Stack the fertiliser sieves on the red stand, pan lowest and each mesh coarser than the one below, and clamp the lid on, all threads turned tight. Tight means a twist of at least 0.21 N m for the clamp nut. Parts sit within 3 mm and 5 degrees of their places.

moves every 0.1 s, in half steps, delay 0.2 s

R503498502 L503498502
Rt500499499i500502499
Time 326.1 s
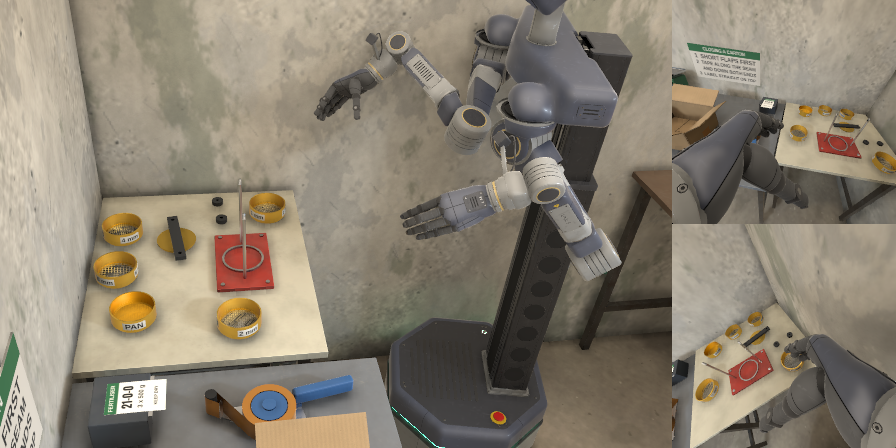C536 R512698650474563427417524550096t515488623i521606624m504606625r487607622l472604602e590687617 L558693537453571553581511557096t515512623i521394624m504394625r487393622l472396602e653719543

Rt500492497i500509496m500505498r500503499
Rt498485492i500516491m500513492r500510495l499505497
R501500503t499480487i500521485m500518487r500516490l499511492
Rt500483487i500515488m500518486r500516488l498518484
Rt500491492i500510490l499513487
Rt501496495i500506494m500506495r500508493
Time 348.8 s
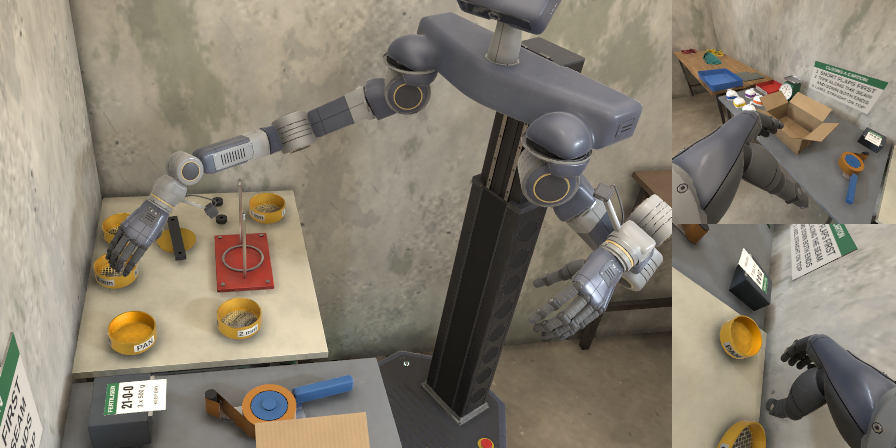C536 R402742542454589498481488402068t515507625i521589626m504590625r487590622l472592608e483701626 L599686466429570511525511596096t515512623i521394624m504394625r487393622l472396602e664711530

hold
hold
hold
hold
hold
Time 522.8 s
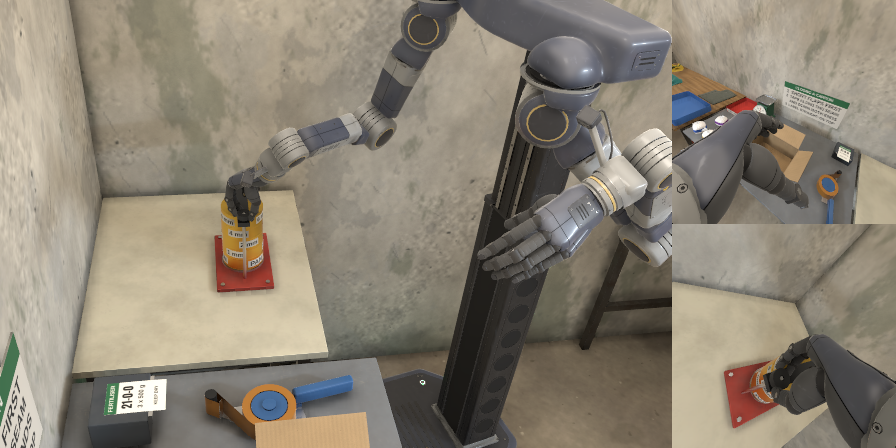C536 R460728577500600500423500564023t514527624i524566625m505565625r490543556l478541551e531689620 L567643450435571527549511587096t515512623i521394624m504394625r487393622l472396602e650668495

R501498503500504500500t504521493i498490497m500490496
Rt504517495i499491498m500492497
Rt503514496i499493498m500494498
hold
hold
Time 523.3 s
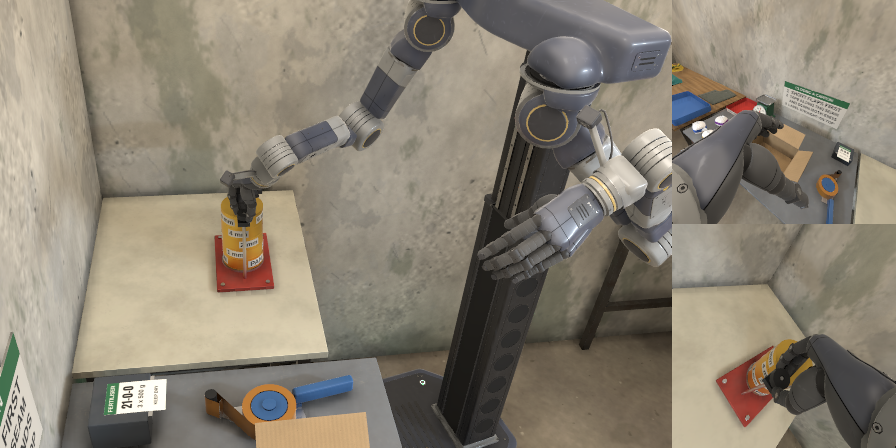C536 R460728577500600500442500581024t514528624i524566625m506566625r490543556l478542551e525688615 L567643450435571527549511587096t515512623i521394624m504394625r487393622l472396602e650668495

R501498503t503514496
Rt504516496i498492498m500493498
Rt504519495i498491498m500492497
Rt504521493i498490497m500491496
Rt504519494i498491497m500492497
Rt504521494i498490497m500491497
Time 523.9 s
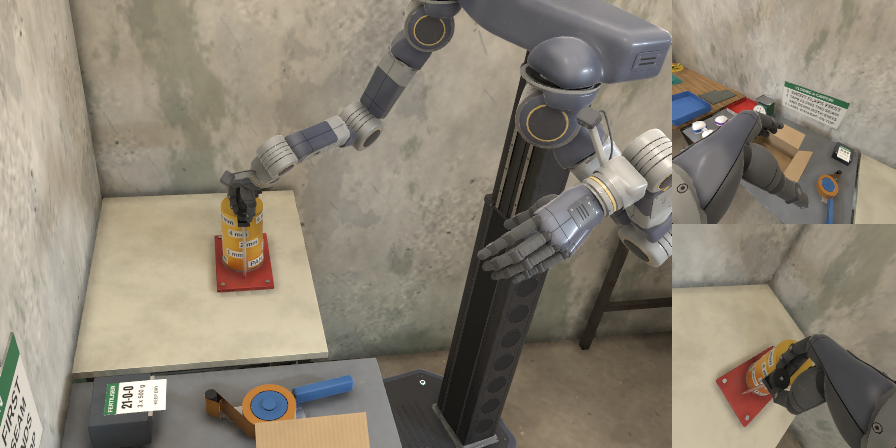C536 R460728577500600500441500581024t514527624i524566625m506566625r490543556l478542551e525687615 L567643450435571527549511587096t515512623i521394624m504394625r487393622l472396602e650668495

R501496503498496499500t502511498i499495499m500495499
R501496503498490499500t499500500i501500500m500499500e498498511
R501496503500486500500t500499500i500501500m500502500
R501496503500484500500t500498500i500503500m500503500
R501498503500466500500t500498499i500504500m500504499
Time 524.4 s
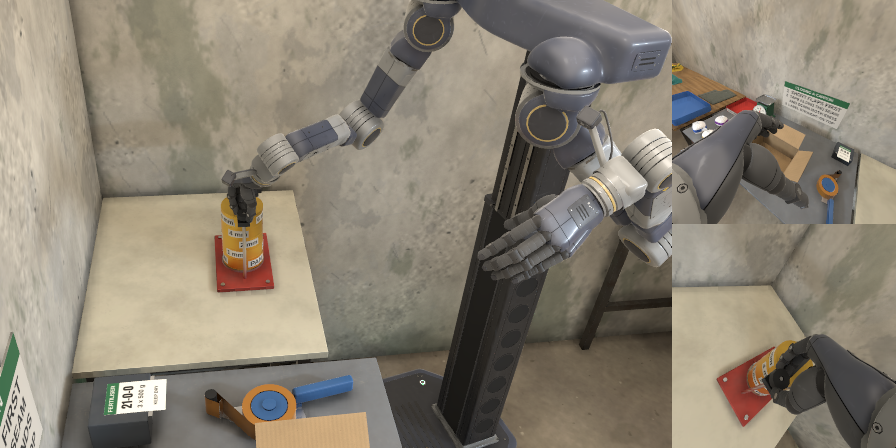C536 R460728577500600500437501578026t514525624i524567625m506566625r490543556l478542551e525687617 L567643450435571527549511587096t515512623i521394624m504394625r487393622l472396602e650668495

R501498503500434500500t500495500i500506500m500506500r500499502l500499501
R502498504500416500500t500495500m500505500r500500504l501497503
R503498502499414502500i500503500r500499504l501498506e579516525
R502498501499420502500t500499500m500502500r500498506l501498505
R499498502500424500500i500501500r500498505l500500502
